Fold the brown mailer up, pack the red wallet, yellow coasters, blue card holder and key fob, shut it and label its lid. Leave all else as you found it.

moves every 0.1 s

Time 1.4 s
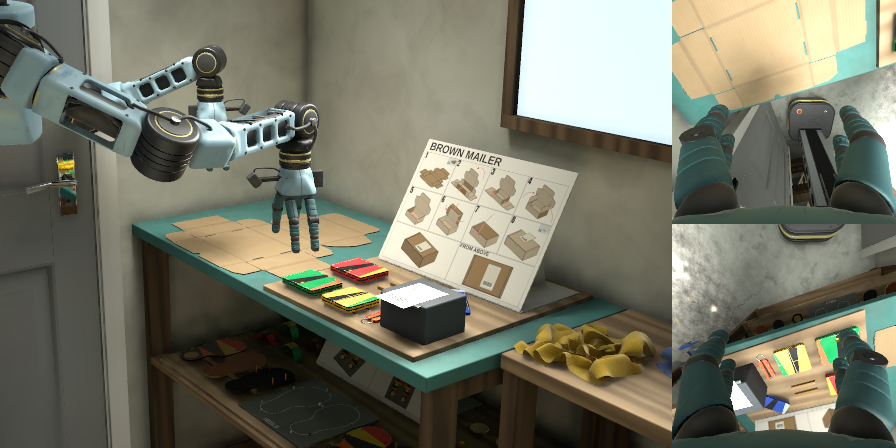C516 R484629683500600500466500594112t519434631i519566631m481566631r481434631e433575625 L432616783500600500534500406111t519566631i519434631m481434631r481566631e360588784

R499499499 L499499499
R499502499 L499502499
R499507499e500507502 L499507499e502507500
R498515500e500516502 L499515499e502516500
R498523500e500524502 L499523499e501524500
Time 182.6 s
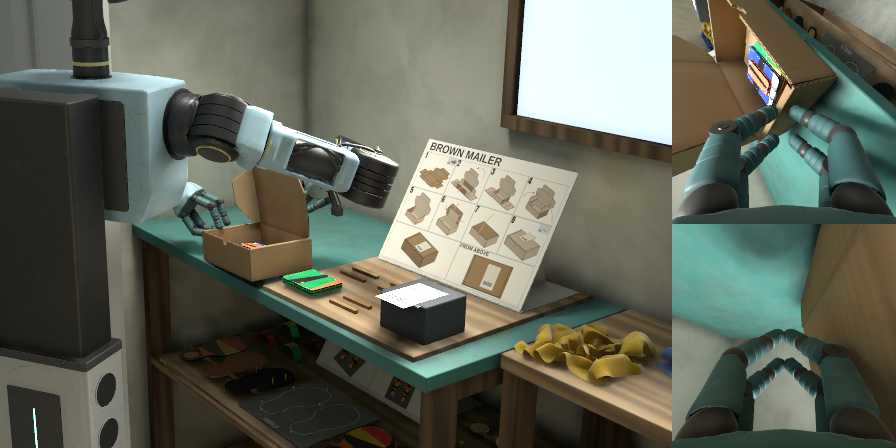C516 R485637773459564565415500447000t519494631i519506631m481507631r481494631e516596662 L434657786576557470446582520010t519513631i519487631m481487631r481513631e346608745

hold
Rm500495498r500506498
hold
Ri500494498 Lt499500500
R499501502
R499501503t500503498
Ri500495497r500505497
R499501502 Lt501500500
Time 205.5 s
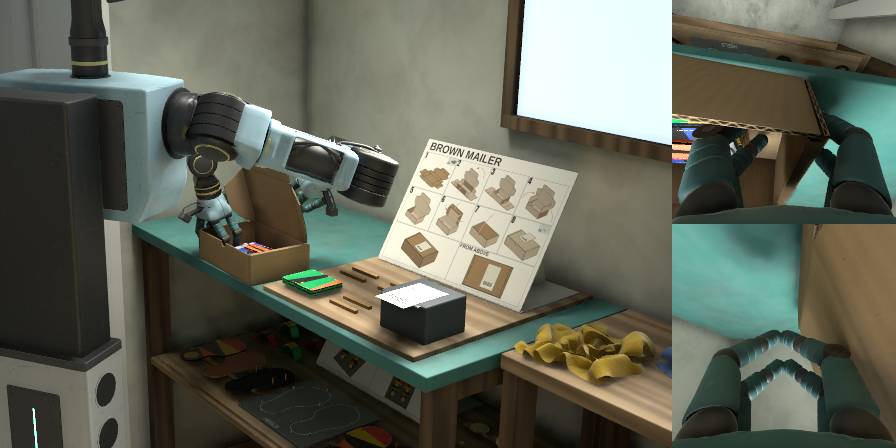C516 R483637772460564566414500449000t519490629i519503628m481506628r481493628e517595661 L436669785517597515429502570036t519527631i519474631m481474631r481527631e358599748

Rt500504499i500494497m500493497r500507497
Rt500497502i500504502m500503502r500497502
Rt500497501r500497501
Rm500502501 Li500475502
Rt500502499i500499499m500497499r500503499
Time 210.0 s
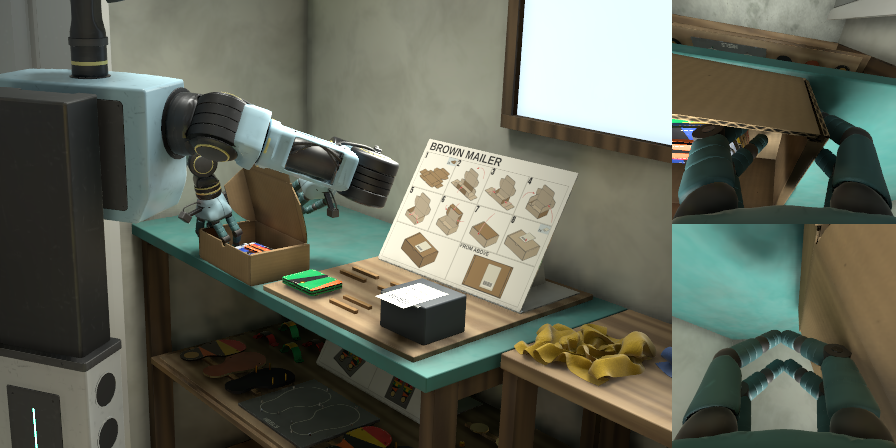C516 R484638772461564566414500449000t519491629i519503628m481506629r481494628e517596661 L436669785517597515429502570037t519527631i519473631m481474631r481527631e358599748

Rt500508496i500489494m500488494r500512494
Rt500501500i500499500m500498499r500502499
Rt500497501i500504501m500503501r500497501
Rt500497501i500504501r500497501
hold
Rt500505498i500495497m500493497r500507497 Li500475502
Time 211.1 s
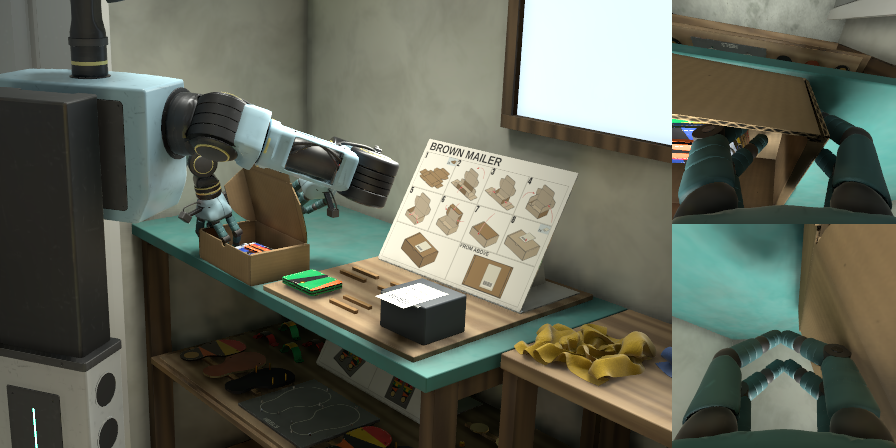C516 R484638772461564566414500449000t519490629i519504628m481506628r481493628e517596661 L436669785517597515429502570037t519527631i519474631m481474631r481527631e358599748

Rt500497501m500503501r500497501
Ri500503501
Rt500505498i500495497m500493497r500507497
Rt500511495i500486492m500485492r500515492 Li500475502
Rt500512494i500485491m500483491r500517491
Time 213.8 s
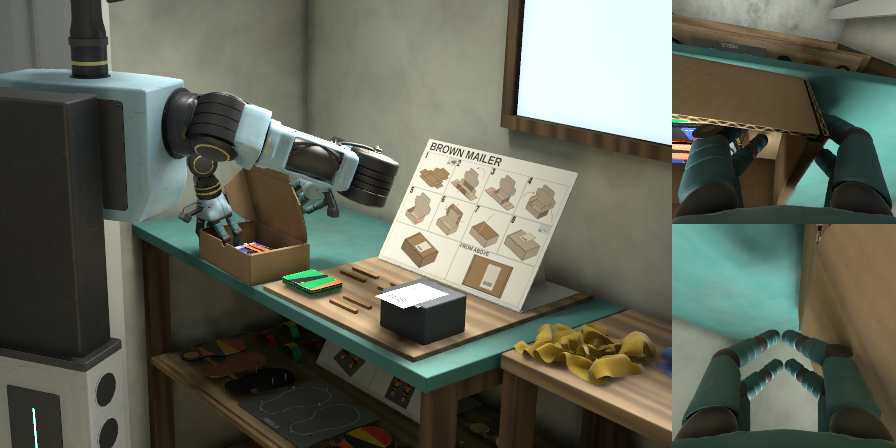C516 R484638772460564566414500449001t519489630i519506629m481508629r481491629e517596661 L436669785517597515429502570037t519527631i519473631m481474631r481527631e358599748

Rt500511495i500486492m500485492r500515492 Li500473502
Rt500512494i500484491m500483491r500517491
Rt500507496i500490494m500489494r500511494
R501501500t500505498i500493496m500491496r500509496
R501501498t500501500i500501500m500499499r500501499
R501501497t500493502i500512503m500509502r500491502
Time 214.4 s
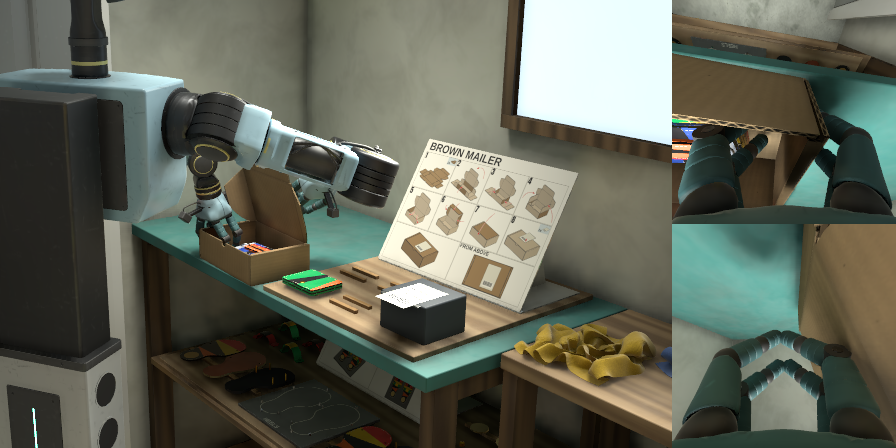C516 R484638772460564566414500449000t519491629i519504628m481507628r481493628e517596660 L436669785517597515429502570037t519527631i519473631m481474631r481527631e358599748

R501501496t500491502i500515504m500513503r500488503 Li500474502
R501500495t500489502i500518504m500513503r500487503
R501500495t500494501i500515503
R503501493t500495500i500515501m500507500r500493501
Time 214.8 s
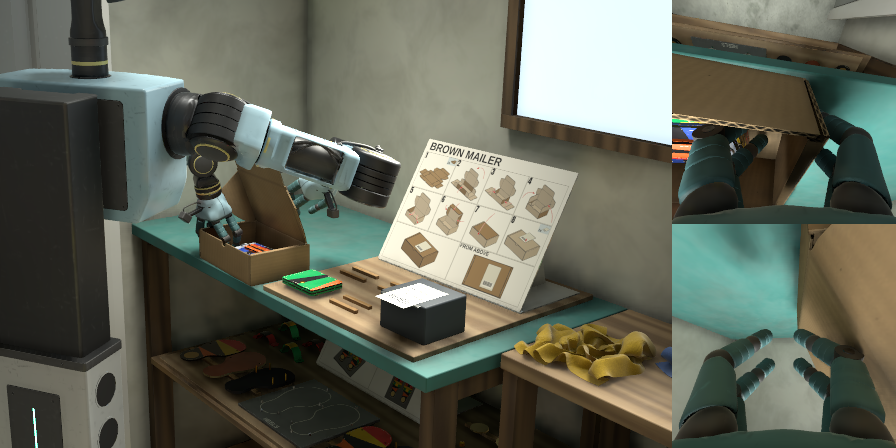C516 R484637770461564566414500449023t519480631i519519632m481519631r481481631e517595659 L436669785517597515429502570037t519527631i519473631m481474631r481527631e358599748

R506501490i500512500m500504500r500496500
R510501485t500495500i500511499m500505500r500495500 Li500476502
R513501482t500497500i500508499m500503500r500497500 Li500479502
R516501479t500497500m500503500r500497500 Li500483502
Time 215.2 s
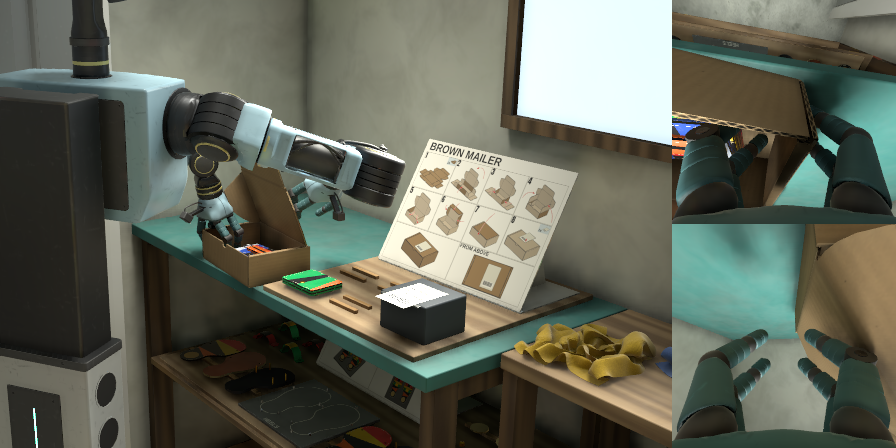C516 R487638766461564566414500449037t519476631i519529631m481524631r481476631e519594654 L437669785518597515429503570047t519527631i519463632m481474631r481527631e359599748

R521501476t500499500i500503500 Li500488502
R524498474t500499500 Li500493501
R524494475t500499500i500500499m500501500r500499500 Li500497501
R520484479t500496500i500501500m500504500r500496500 Li500500501
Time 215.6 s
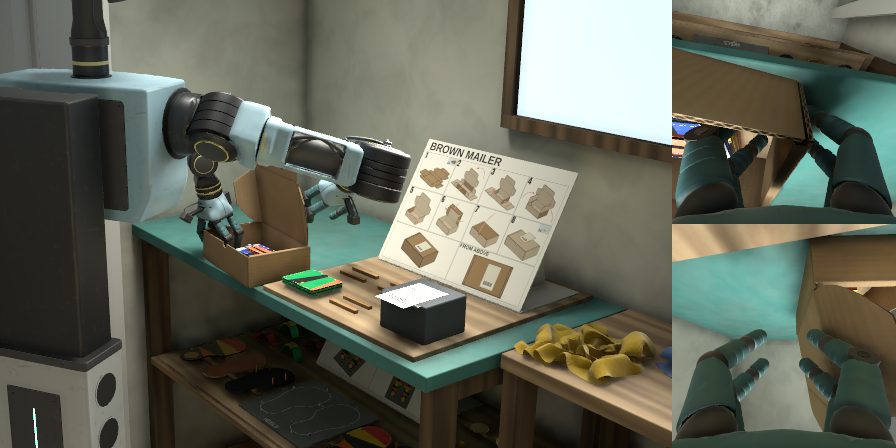C516 R496636756461564566414500449041t519474631i519532631m481526631r481474631e521590645 L437669785519597514428503570050t519527631i519460632m481474631r481527631e358599748

R514474484i500498500 Li500502502
R507464489499499498500t500495500i500500501m500505500r500495500 Li500504502
R501456492497499495500 Li500506502
R496454496494498491500 Li500508501
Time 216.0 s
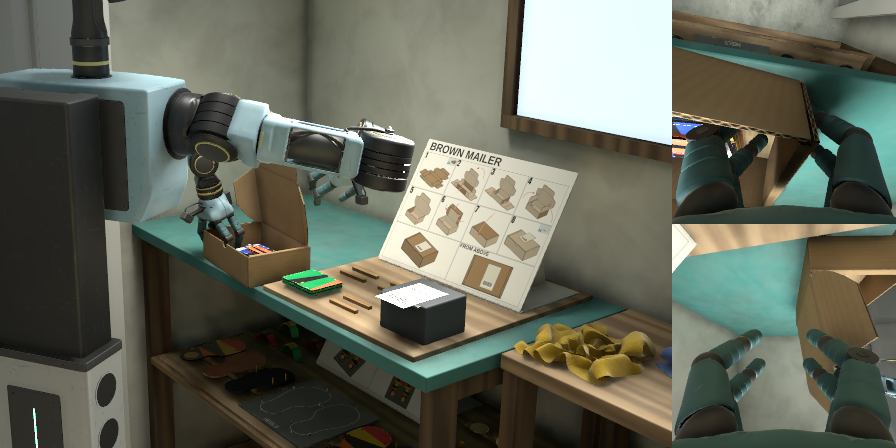C516 R499626751462565565414502448046t519470631i519531631m481530631r481470631e522583640 L438669785519597514428504570048t519527631i519462632m481474631r481527631e359599748

R491457500491498486500 Li500510501
R488463504489498482500t500501500i500498500m500499500r500501500 Li500511501
R486469507488498480500m500499500r500501500 Li500513500
R485473509487498479500t500502500i500496499m500496499r500504499e498496545 Li500514500
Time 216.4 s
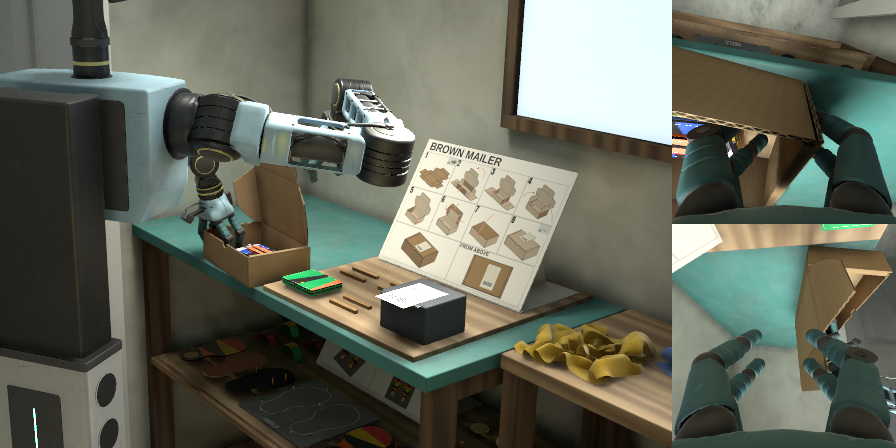C516 R495611751476580554418513445045t519470631i519530632m481530631r481470631e522582647 L438669784519597514428504570046t519527631i519464632m481474631r481527631e359599748

R485476510487498479500t500507499i500489498m500489498r500511498 Li500516500
R485478511487498479500t500502499i500496499m500496499r500504499 Li500517499
R484478511488498479500t500507499i500489498m500490498r500510498 Li500518499
R482478512488498479500t500500501i500502501m500502501r500498501 Li500520498
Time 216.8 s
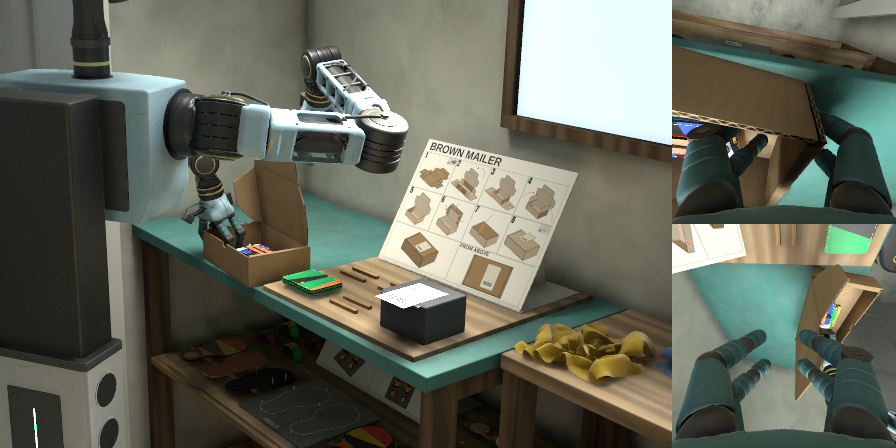C516 R490603754496591541424524440030t519475630i519522630m481522630r481478630e520579663 L438669784519597514428504570045t519527631i519465632m481474631r481527631e359599748

R481479514487498478500r500497501 Li500521498
R477481521488498479500t500499501i500504501r500496502 Li500522498
R471484530489498481500m500502501r500498501 Li500523497
R466489541491499485500e460473557 Li500524497e501503498
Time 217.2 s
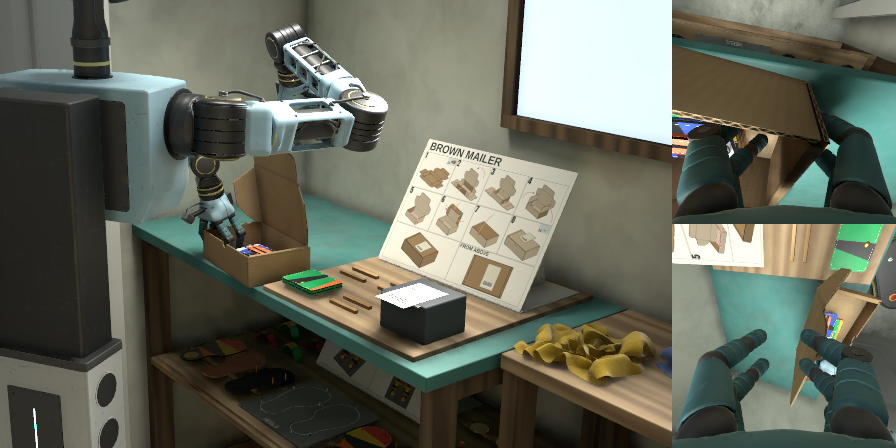C516 R483597761517595528432532434034t519475631i519525631m481525631r481475631e512574683 L438669784519597514428504570044t519527631i519467632m481474631r481527631e359599748

R464495551494499490500e456474551 Li500525496
R466500553498500494500 Li500526496
R470503549 Li500526496
R477503536 Li500523496
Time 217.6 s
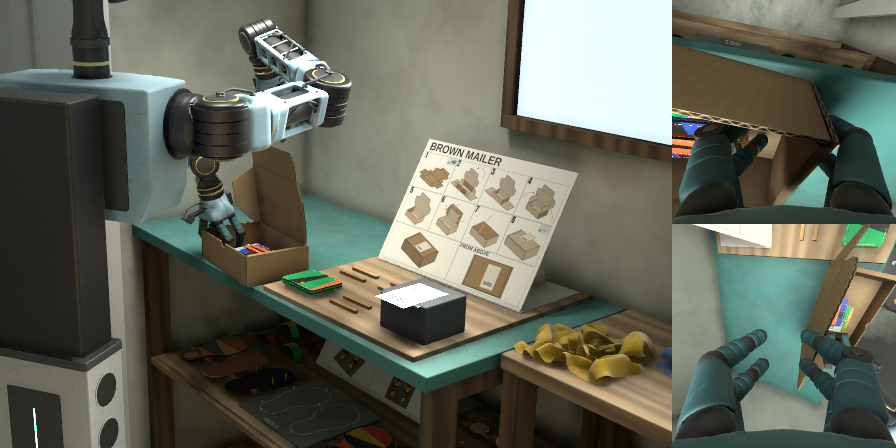C516 R472597778523594523434533432034t519475631i519525631m481525631r481475631e496567700 L438669784519597515428503569033t519527631i519478630m481474631r481527631e359599748

R486502521
Li500514498
Li500509499
Li500505500
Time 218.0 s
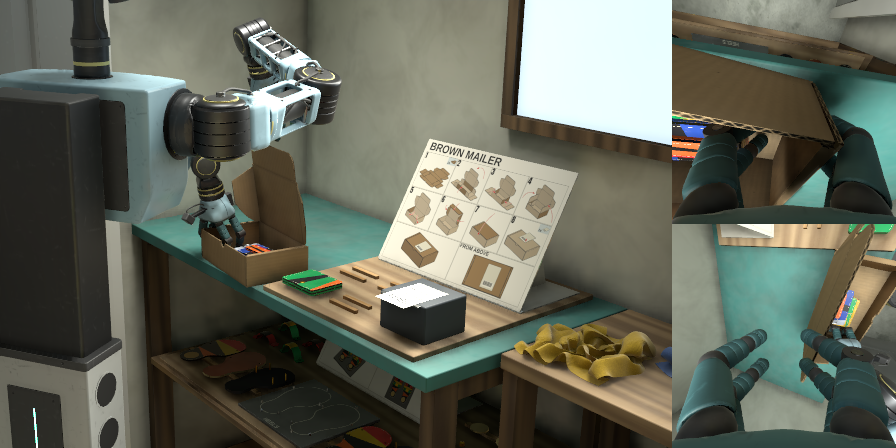C516 R470597781523594525435534432034t519475631i519525631m481525631r481475631e491566703 L438669784517597516428502569025t519527631i519486628m481474631r481527631e359599748

Li500502501
Li500499502
Li500497503
R497500502 Li500495503
R497500502 Lt500501501i500493504
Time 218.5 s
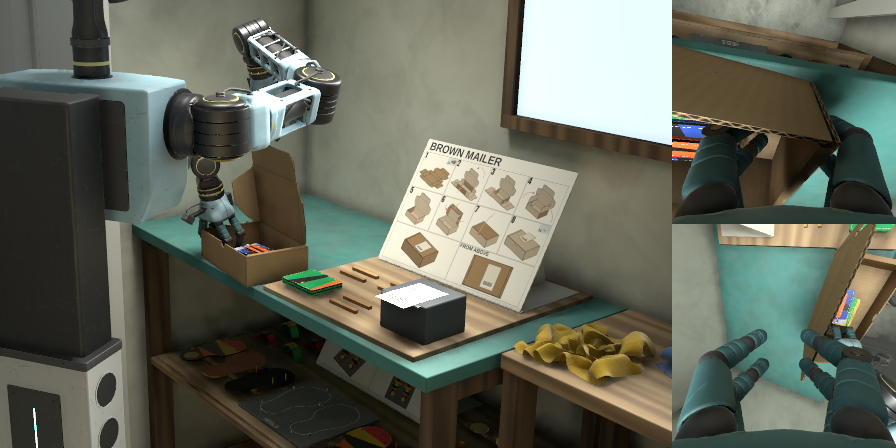C516 R470597781523594525435534433034t519475631i519525631m481525631r481475631e491566703 L438669784517597516428501569026t519526631i519484629m481474631r481527631e359599748

R497500502 Li500490504
Li500489504
Li500487504
Li500485505
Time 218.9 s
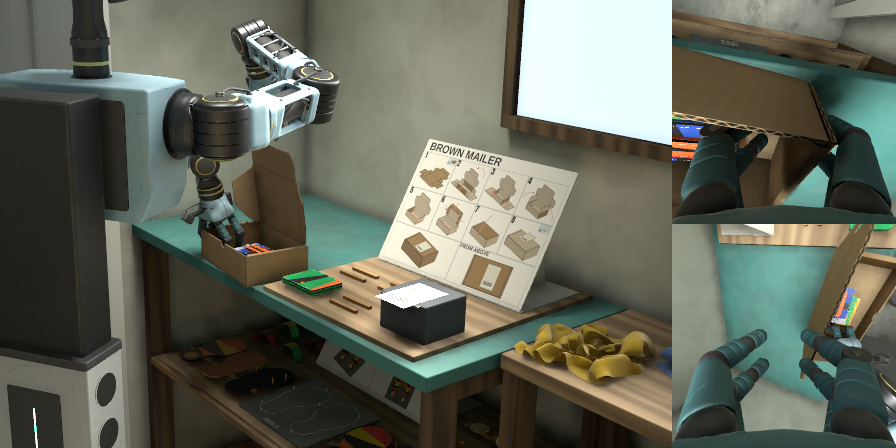C516 R469597782524594525435534433034t519475631i519525631m481525631r481475631e491566703 L438669785517597516428501569026t519525631i519482629m481474631r481527631e359599748

Lt500503500i500483505
R507500498t500503499i500496499m500496499r500504499 L497503500502502500500i500482505
R519500492t500506498i500491498m500491498r500509498 L496490500502504500500i500480505e493493505
R533500484500499500500t500503499i500496499m500495499r500505499 L496473498501507500500t500499500i500480504
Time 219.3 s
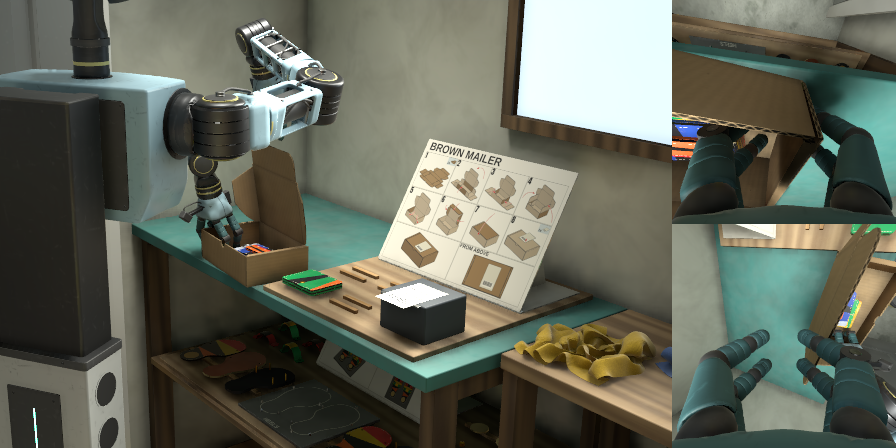C516 R473598781524594525435534432026t519479630i519520630m481521630r481479630e493566702 L437668785518597516430501572041t519528631i519470633m481474631r481527631e358598748

R546499476t500509498i500487496m500486496r500514496 L495453496501510500500i500484502
R553501471500499501500t500499501i500500501m500500501r500500501 L495444489501511500500t500497499i500508498m500504499r500497499
R555504469501500503500t500507499i500489497m500489497r500511497 L498447480501511499500t500493498i500523494m500512497r500489497
R552511471503500506500t500501501i500502502m500502502r500498502 L506461468500509498500t500498500i500500497m500501500r500498500
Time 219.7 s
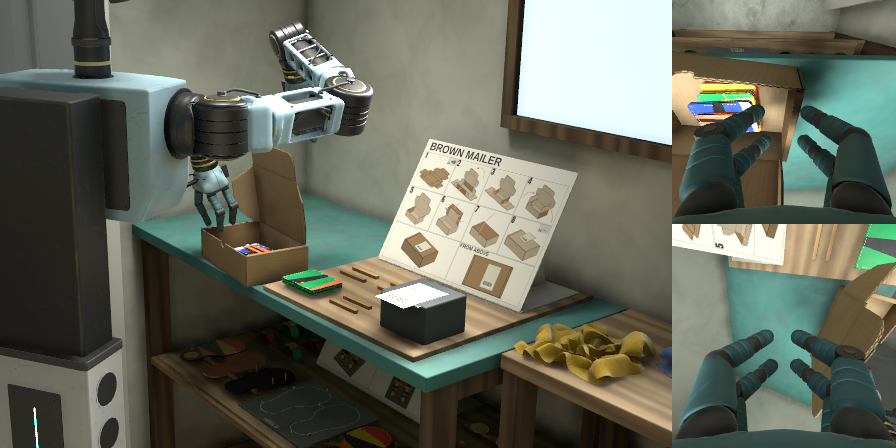C516 R491598771521594526435534432014t519484630i519513629m481513629r481487629e506569691 L436650781521597515440500580031t519523630i519476631m481480630r481521630e351592752

R546521474506501511500t500506499i500493498m500492498r500508498 L517478458500507497500i500503499m500498501r500501501
R538529477508502515500t500501501i500502502m500503502r500497502 L525492449500505496500t500501501i500500501m500496502r500503502
R529533480510502517500t500504499i500494499m500494498r500506498 L530499445500504495500m500498501e517503497
R521535482511502518500t500500501i500502502m500502502r500498502e519518454 L531500443500504495500t500499500i500501500m500502500r500498500e520505495
